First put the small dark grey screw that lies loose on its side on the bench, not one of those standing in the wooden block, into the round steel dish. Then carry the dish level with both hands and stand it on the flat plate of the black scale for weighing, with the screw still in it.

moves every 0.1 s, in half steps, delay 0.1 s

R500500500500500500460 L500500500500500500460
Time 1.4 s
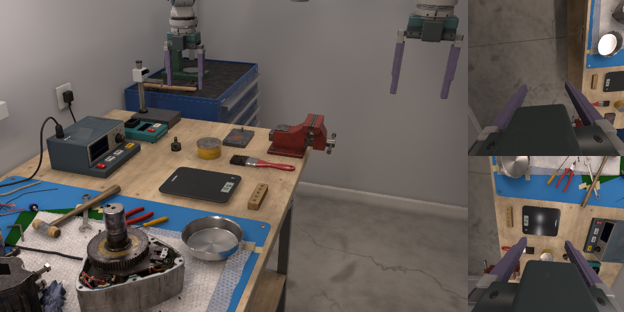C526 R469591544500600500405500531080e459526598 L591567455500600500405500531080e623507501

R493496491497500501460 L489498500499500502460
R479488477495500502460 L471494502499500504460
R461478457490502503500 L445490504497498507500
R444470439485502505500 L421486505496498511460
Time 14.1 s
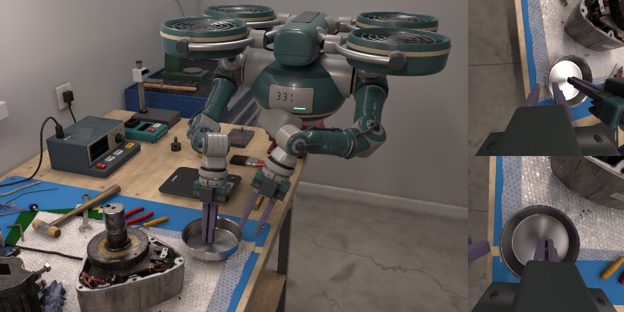C526 R487666470492597475405500531009e481621538 L510653463461591486411466529026e582608498

R485450505495500485500 L488522504500498500500
R480448507494500483500 L492522503
R466460510494500478500 L495520502
R450480517493500474500 L493516502
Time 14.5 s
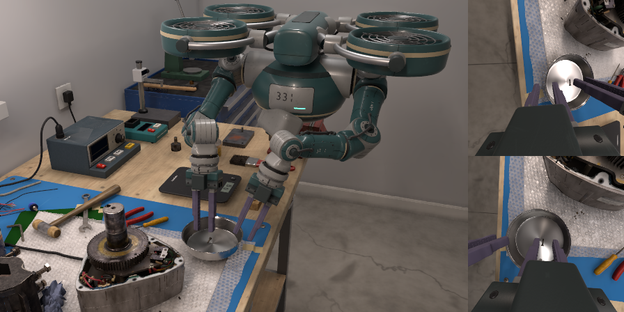C526 R483656471503596471406512531026e475620540 L507658464461591485410466528026e579610499

R443492518491500473500 L496514500
R446498517491500473500 L496514500
R466516510495500481500 L497514501
R487534506497500490500 L496512500
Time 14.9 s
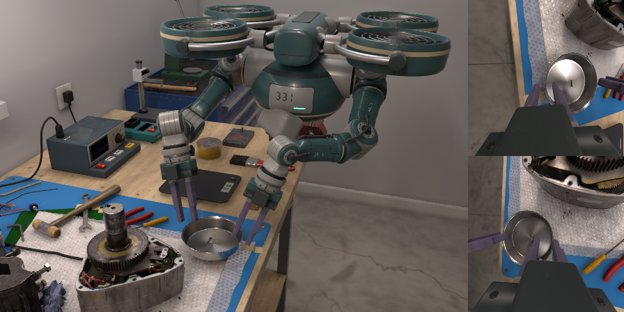C526 R472654475521592466410531530026e468621547 L506661464461591485410466528026e578611500

R504540500 L497512501
R510536497498500499500 L495512502
R510532496 L497512501
R510528497 L497510501
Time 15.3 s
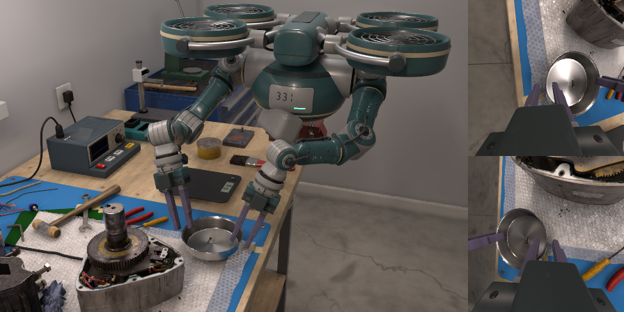C526 R473661475523591465411534529026e469623548 L505663464461591485410466529026e577611501

R504518500
R502508501 L497504501
hold
L500500500
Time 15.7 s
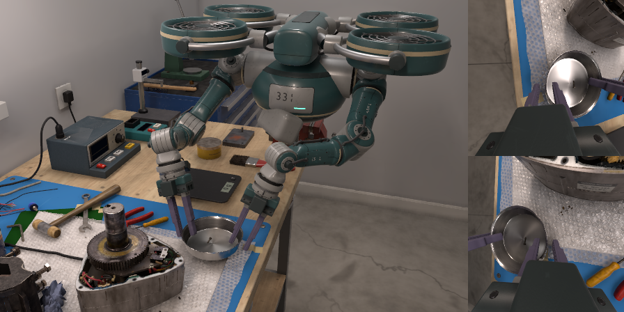C526 R474665475523591465411534529026e470625549 L505665464461591485410466529026e577612501

R500498500500500500474 L500500500500500500474
hold
L500500500
R500500500
hold
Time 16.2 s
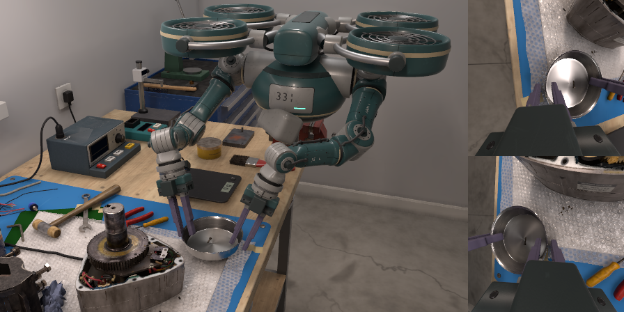C526 R474665475523591465411534529011e470625549 L505665465461591485410466529013e577612501

hold
hold
hold
hold
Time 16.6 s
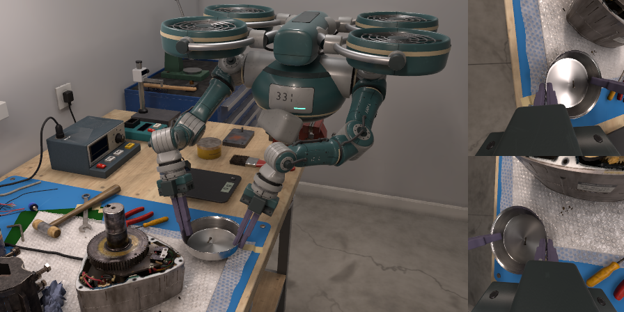C526 R474665475523591465410534529002e470625549 L505665465461591485410466529003e576612501

hold
Le507494494
Le509484488
Le510476487
Le510474487
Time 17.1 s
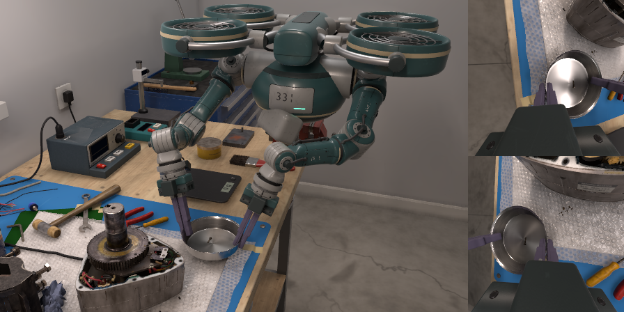C526 R474665475522591465410533529002e470625549 L505665465461591485410467529002e577609499

Le507474488
Le506474490
Le506466490
R498492506 L500492504
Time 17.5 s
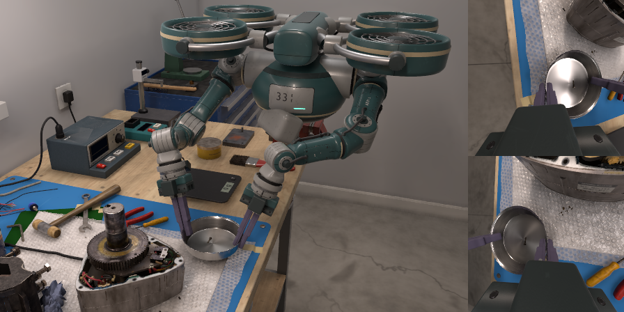C526 R474665475522591465410533529002e470625549 L505665465461591485410467529002e578603497

R497480512501502498500 L498478510
R494464526e480496518 L496464522501502503500
R490454537 L491454533
R486460557501504498500 L486460552501504503500
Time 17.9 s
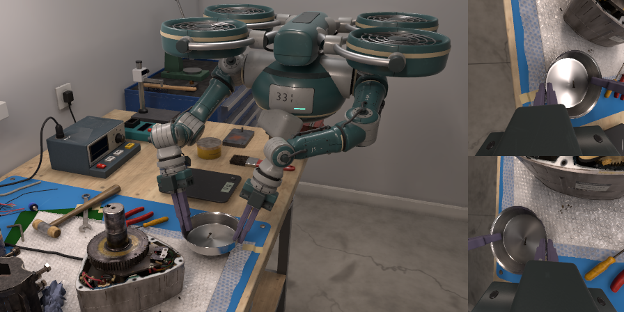C526 R474660478522591465411533530002e467624552 L504660468461591486410467529002e579599496

R483478575499506497500 L483476569501506503500e507482494
R482492588499506497500 L481492581501506503500
R481498591501506498500e462506590 L481498585501506503500
R481498591 L479498584502506501500
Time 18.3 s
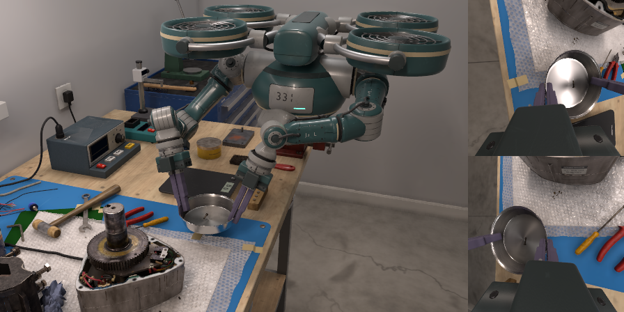C526 R471656491521591464412534533002e463627562 L501656480461591486411467532003e580596495

R479498591501506498500 L479498584502506501500
R482498590501506498500 L479498584501506503500
R481498591500506500500 L481498585501506503500
R481498591500506500500 L479498584501506503500
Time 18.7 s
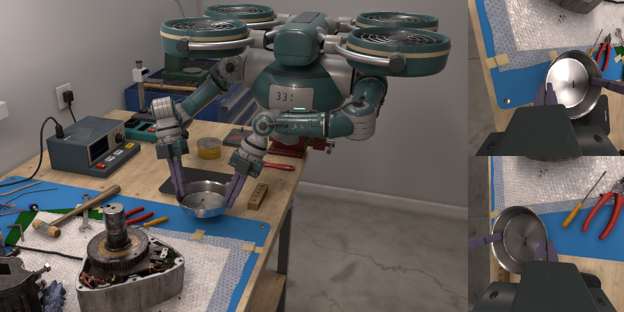C526 R467656509520591463413534536002e458627581 L497656497461591488413467535002e576597497

R480500593501506498500 L479500586502506501500
R481500591501506498500e520494590 L479500586502506501500e465500518
R481500591e530492587 L479500586501506503500e462500519
R482498590500506500500e539496580 L479498584501506503500e463502524
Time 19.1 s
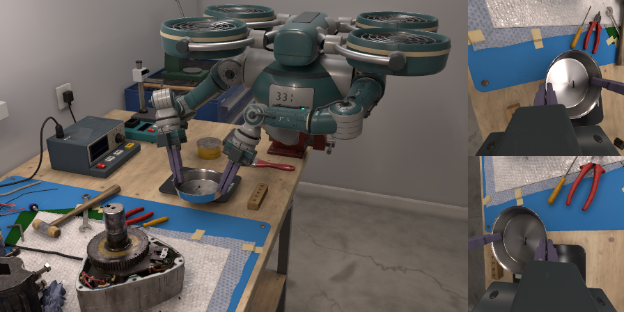C526 R464656528519591462415534540002e460627600 L493656514460591490414467539002e568597500

R482500588501506498500e544492578 L480500583501506503500e461506528
R483506581501506498500e544490569 L482504577501506503500e463508528
R484510573 L483510569e467510528
R489512556500504500500 L488512551501504503500e473506524
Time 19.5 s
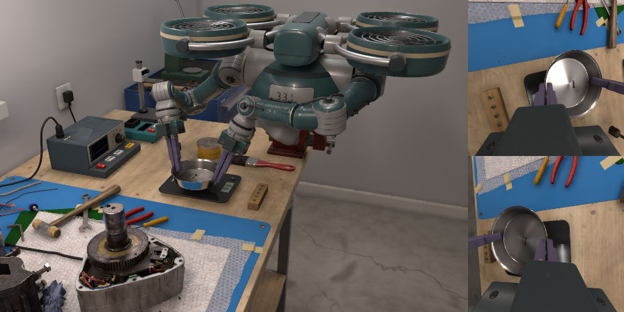C526 R460657547517591461416534543002e471625618 L489657533460591491416467543002e558598508

R491512539 L490512535e483502517
R495508524501502498500 L494508521502502501500e490498509
R496504509
R499500502
